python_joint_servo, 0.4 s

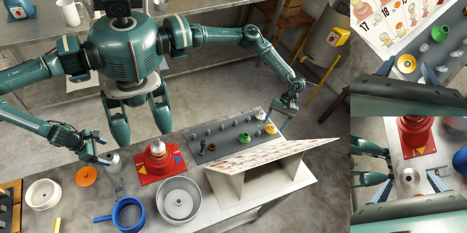R joints 109 73 -124 126 -73 52 -48, 347 -201 120, 1 49 -87, 100 0 0, 92. L joints 63 81 -84 63 -54 66 -85, 430 561 53, 28 -40 -88, -81 -58 1, 70. Torso joints 412. Base. Camera 844 -93 926, -57 21 -80, 35 94 1
right.servo_j([1.905, 1.270, -2.168, 2.205, -1.270, 0.900, -0.832])
right.gripper.move(0.092)
left.servo_j([1.108, 1.415, -1.458, 1.103, -0.940, 1.143, -1.482])
left.gripper.move(0.070)
torso.move(0.412)
base.move(0.000, 0.000, 0.000)

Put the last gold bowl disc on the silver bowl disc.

left.servo_j([1.058, 1.380, -1.467, 1.057, -0.900, 1.106, -1.531])
left.gripper.move(0.045)
